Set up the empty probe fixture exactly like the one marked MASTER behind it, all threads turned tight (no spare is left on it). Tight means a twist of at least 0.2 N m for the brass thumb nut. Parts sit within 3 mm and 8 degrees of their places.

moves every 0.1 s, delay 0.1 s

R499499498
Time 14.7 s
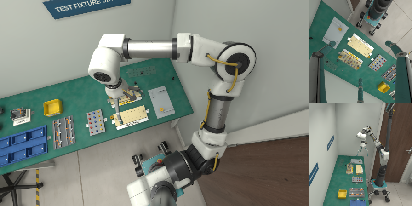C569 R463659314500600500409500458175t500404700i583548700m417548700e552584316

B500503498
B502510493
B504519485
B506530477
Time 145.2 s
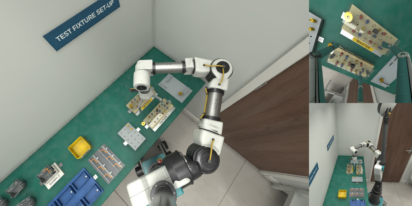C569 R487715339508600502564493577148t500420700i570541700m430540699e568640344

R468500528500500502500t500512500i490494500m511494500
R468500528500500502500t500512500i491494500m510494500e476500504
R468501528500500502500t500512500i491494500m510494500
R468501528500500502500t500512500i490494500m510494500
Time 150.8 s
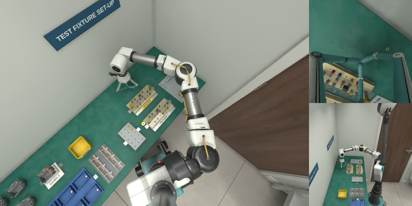C569 R453730365499600500564500577005t500491667i507504668m492505668e541648347

R535488443
R535489443
R535490442
R535489442
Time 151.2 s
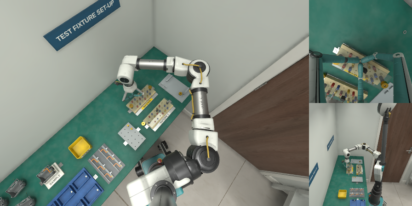C569 R466726344499600501564500577005t500491667i507504668m492505668e554646347

R535489442e532493496
R535489442e528491495
R535490442
R535490443
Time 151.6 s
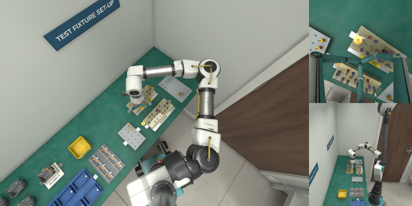C569 R477723328499600501564500577005t500491667i507504668m492505668e563643346

R535493443
R534497446
R526508457
R517517471e509507500
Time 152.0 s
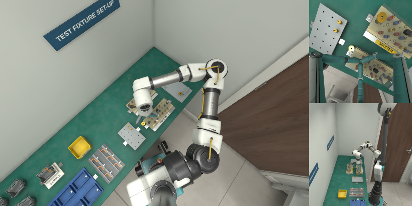C569 R488722310499600500564500577005t500491667i507504668m492505668e569642345

R508517485
hold
hold
hold
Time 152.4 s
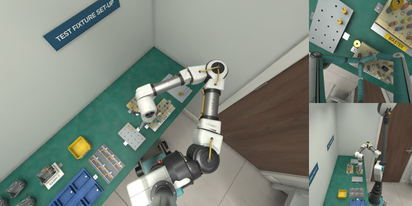C569 R490726306500600500564500577005t500491667i507504668m492505668e569643345

hold
hold
R499499499
R498499499
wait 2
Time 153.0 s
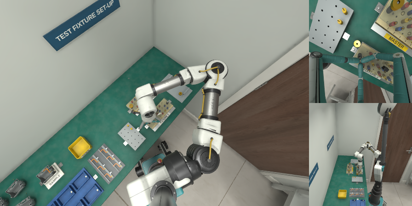C569 R490726306500600500564500577005t500491667i507504668m492505668e569643345

hold
R499502499
R499505498
R499508498i494498497m505496496
R499509498
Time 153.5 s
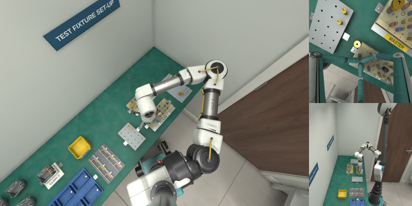C569 R490727306500600500564500577005t500491667i507504668m492505668e568644345

R500511498t500503499i495499498m505496497
R499511499i496499498m504497498
R499509499t500502499
Ri497498498
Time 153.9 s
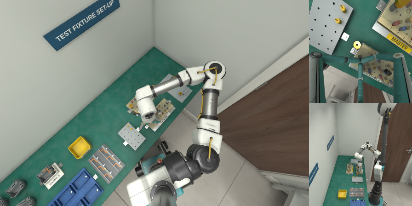C569 R490731306500600500564500577005t500491667i506505668m491505668e568646345

hold
Ri496497498m506497497
Rt500503499i496497497
Ri495496497m506496496
Rt500502499i498498498m503498498
R500500499t500499500i500500501m501500500
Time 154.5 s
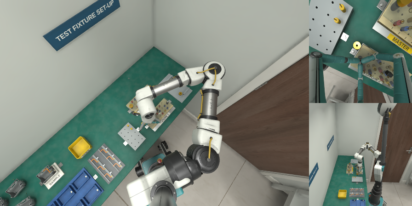C569 R490731306500600500564500577005t500491667i506505668m491505668e568647346

Ri501501500m499500500
Rt500498500i502501500m498501500
Rt500497500i503502500m497502500
Rt500497500i503502500m497502500
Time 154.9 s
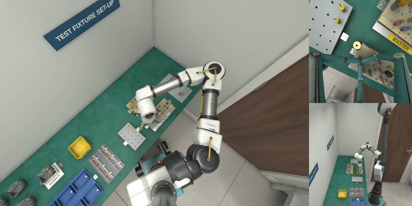C569 R490732306500600500564500577010t500489666i508506667m489506667e568647345

Rt500493501i508504501m494504501
Rt500492501i508504500m494504500
Rt500493501i508503500
Rt500495501
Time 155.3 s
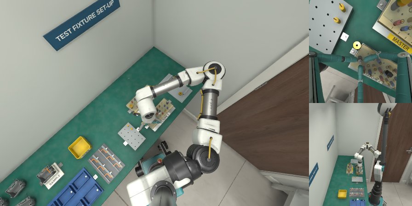C569 R490732306500600500564500577025t500481667i516510667m483510667e568647345

R498494501500501500500t500499501i499499500m501499500
R496483506500504500500t500504498i496497498m504498498
R489477521500513500500t500510495i489494495m510494495
R479479542500527500500t500514492i485492491m515492491e502490498
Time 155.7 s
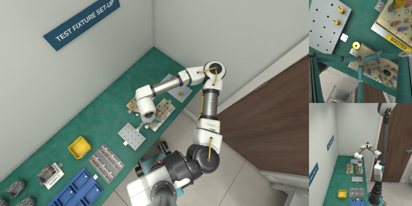C569 R489728309500600500568500574016t500485665i512507665m488507665e568645345

R471487560500541500500t500499502i501501502m499500502e497495500
R466493571500551500500i508504506m492504506e490498502
R465497572501556500500e484499503
R466498571501559500500e479501504
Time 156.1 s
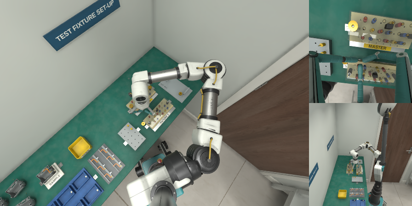C569 R478724330500600499596500529019t500484667i514508667m486508667e565643345

R467499568501560500500t500499501i501501500m499501500e474501504
R468500567501560500500e472502504
R468499567501560500500e469500503
R469498566502559500500
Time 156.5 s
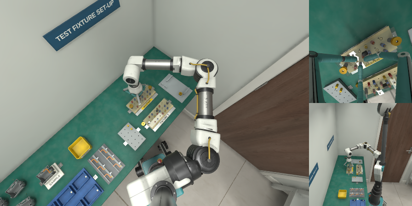C569 R467725353500600499592499460021t500483668i515508667m485508667e555643346

R468498567502559500500
R466499569501559500500
R466504571501558500500
R466511571501555500500
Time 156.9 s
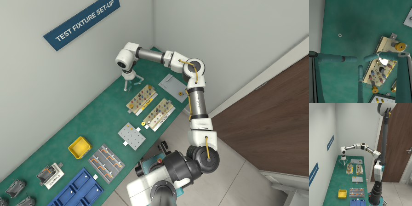C569 R456725377500600498546499411021t500483668i515508667m485508667e540645347

R471520560502546500500
R479528542502532500500
R489527522502519500500
R496518509
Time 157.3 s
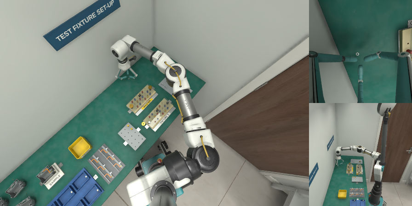C569 R449733394500600498503498400021t500483668i515508667m485508667e523652344

hold
hold
hold
hold
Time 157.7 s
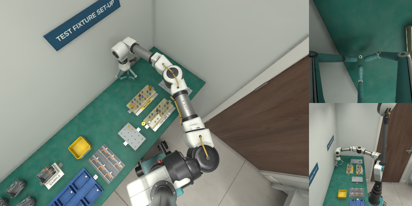C569 R449735395500600500501500400021t500483668i515508667m485508667e523653344

hold
R500498498
hold
hold
R500498498
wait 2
R499511497
R499522497
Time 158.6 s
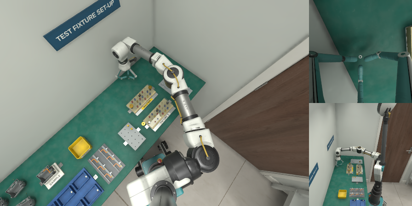C569 R449735395500600500501500400021t500483668i515508667m485508667e523653345

R499526497
R499519498
R500509498
R500503498501501500500
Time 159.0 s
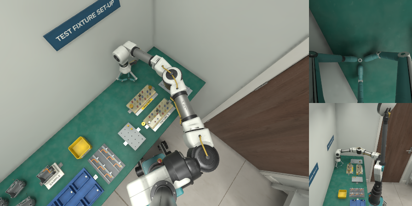C569 R448743394500600500501500400021t500483667i515508667m485508667e522657344

hold
hold
hold
Rt500502500i498499500m502499500
Rt500505500i496498500m504498500
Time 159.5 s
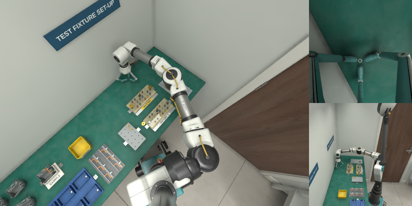C569 R448743394500600500500500400020t500484667i514508667m486508667e522657345

Ri496498500m504498500
R500499498t500504500i496498500m504498500
Rt500504500i496497500m504497500
Rt500504501i496497500m504497500
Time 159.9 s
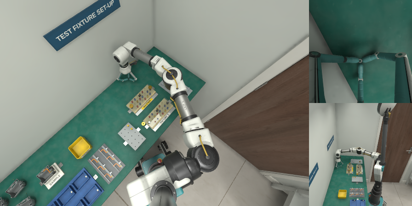C569 R448743394500600500500500400008t500490667i509505667m491505667e522657344

Rt500504501i496498500m504498500
Rt500504501i500501500m501500500
Rt500501500i499499499
Rt500502498i496497497m504497497
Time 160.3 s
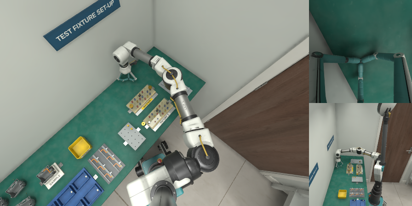C569 R448743395500600500500500400005t500493668i508505668m492505669e522657344

Rt500503497i494496496m506496496
hold
R500499499i494497497
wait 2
R500495499
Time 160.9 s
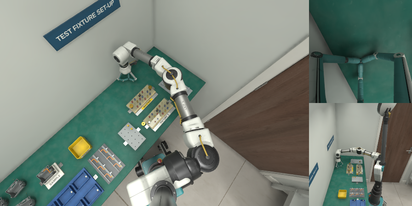C569 R448743394500600500500500400005t500492667i508505668m492505668e522657344

R500491499
R500487498
R502483496
R510476491
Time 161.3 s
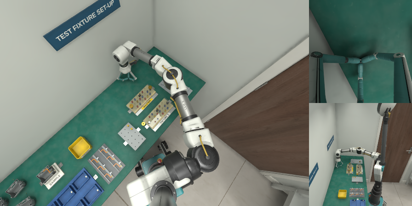C569 R449741394500600500500500400005t500492667i508505668m492505668e523655345

R520469484
R534468474
R545472466
R552480461e568481503
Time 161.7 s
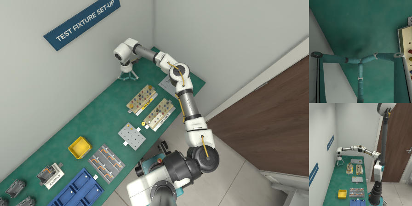C569 R456732389500600501500501400005t500492667i508505668m492504668e538648347

R555486458
R556489457
R556490457
R556490457
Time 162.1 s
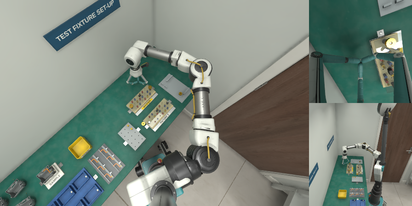C569 R474727376499600501500501400005t500492667i508505668m492504668e561643346

R556490457
R556490457
R555490457e560497478
R555490457
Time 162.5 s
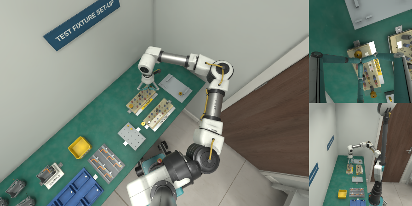C569 R495724360499600501500501400005t500492667i508505668m492504668e582642340

R555490458
R555492458
R553496460
R541507468
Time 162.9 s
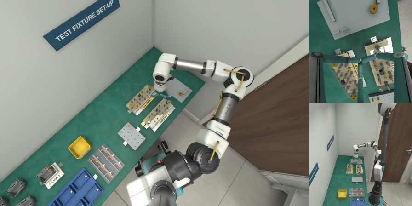C569 R514721346499600501500501400005t500492667i508505668m492504668e601644330

R528517478
R513517488m507498496
hold
hold
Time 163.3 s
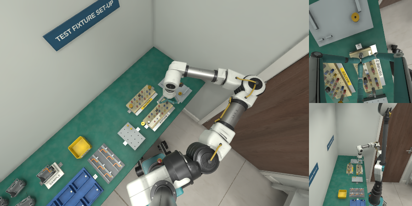C569 R521726341500600501500501400005t500492667i508505668m492505668e608647325

hold
hold
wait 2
R499502499
R499505500
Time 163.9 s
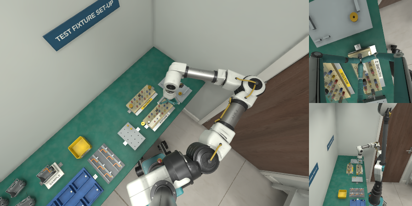C569 R521726341500600500500500400005t500492667i508505668m492505668e608647326

R499507500
R499508500
R499510499
R499512499
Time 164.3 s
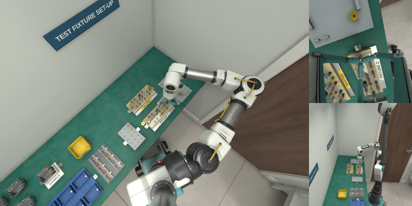C569 R520730341500600500500500400005t500492667i508505668m492505668e607648326

R500509499
hold
hold
hold
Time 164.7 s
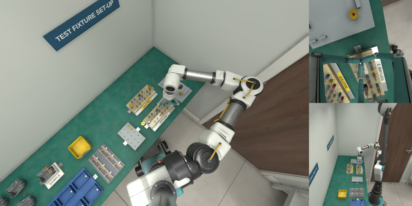C569 R520732342500600500500500400005t500492667i508505668m493506668e607649327

Rt500502499i497499498m503498498
Rt500500501i500500501m500499500
Rt500499500i501500500m499500500
Rt500498500i502501500m498501500
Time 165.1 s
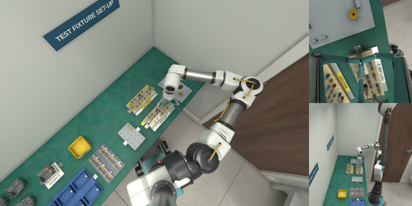C569 R521732342500600500500500400005t500492667i508505668m492506668e607649326

Rt500497500i503501500m498502500
Rt500496500i504502500m497502500
Rt500492501i507504501m493503501
Rt500492501i507504500m493503500
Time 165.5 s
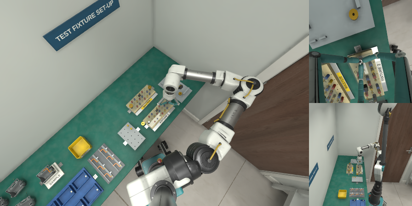C569 R521732342500600500500500400017t500485666i513508667m487508667e607649326

Rt500493501m494502500
Rt500495501i503502500m496501500
R499494499t500497501i501500500m500499500
R499483499t500503499i496498498m504497498e501493498
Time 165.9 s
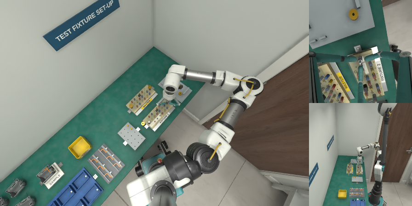C569 R521732341500600500500500400027t500480667i517510667m483510667e607649326

R499471499t500506498i494497497m506497497
R499461498i495497498
R499465498t500499502i501500502m499501502
R500477499
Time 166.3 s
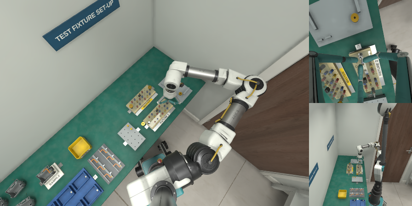C569 R521721341500600501500501400016t500485666i512507665m488507665e608645325

R500490499
hold
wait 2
Rt500497504i503502504m497502504
Rt500480519i516510519m483510519
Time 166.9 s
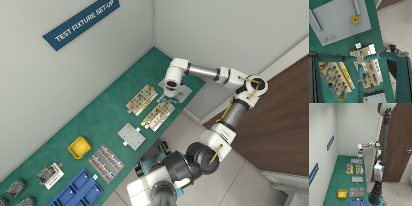C569 R521719341500600500500500400020t500483668i514508667m486508668e608644325

Rt500451530i541524531m459524531
Rt500435525i551530526m449529526
Rt500449510i543524511m458524511
hold
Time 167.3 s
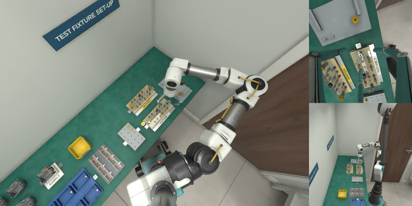C569 R521719341500600500500500400139t500420701i564537701m436537701e608644325

Rt500491499i511506499m489507499
Ri507505499m492505499
hold
R500493499500499500500t500506500i494497500m506496500
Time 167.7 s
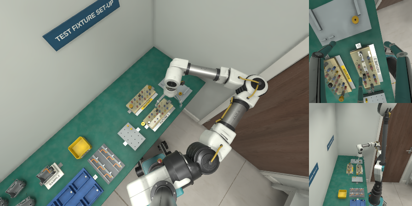C569 R521719341500600500500500400175t500404700i582548700m418548700e608644325

R501483500t500512500i490494500m510494500
R507479505500490500500t500511500i491494500m509494500
R515485511500474500500t500511499i491495499m508495499
R522495517500458500500t500511500i491495500m509495500e517506486
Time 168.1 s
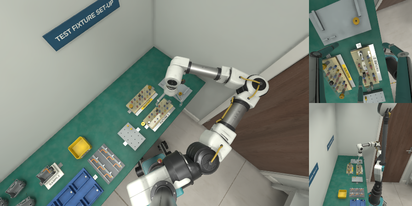C569 R522714342500600500506500400153t500417700i572541700m428541700e610644324

R525503519500448500500t500511500i490494500m509495500e517507485
R524507518500444500500t500512500i490494500m510494500
R522509517500443500500t500511500i490494500m510494500
R521510516500442500500t500511500i490494500m510494500
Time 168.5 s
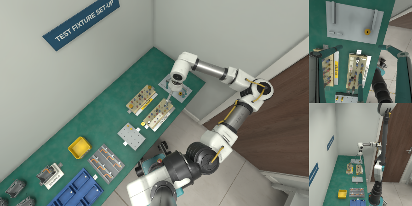C569 R530715349500600500560500420123t500432700i559534700m441534700e614646319

R521510516501442500500t500512500i490494500m510494500
R522510516501441500500t500511500i490494500m510494500
R523510517501441500500t500512500i490494500m510494500e512506488
R523510517500444500500t500512500i490494500m510494500
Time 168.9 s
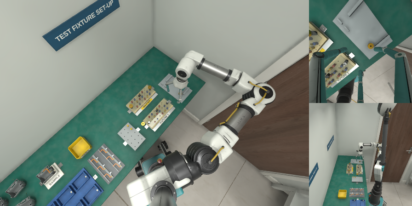C569 R537719354500600500597500475093t500447700i546526700m454527700e618649316

R523510518501449500500t500512500i490494500m510494500
R519508514501460500500t500512500i489494500m511494500
R512505508501476500500t500512500i489494500m511494500
R504501503t500512500i489494500m511494500
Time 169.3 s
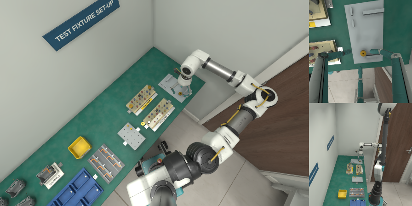C569 R545723360500600500595500530062t500464700i533519700m467519700e620651313

Rt500502499i498499499m502499499
Rt500510498i487493497m513493497
Rt500503500i498499500m502499500
Ri498499501m503498501
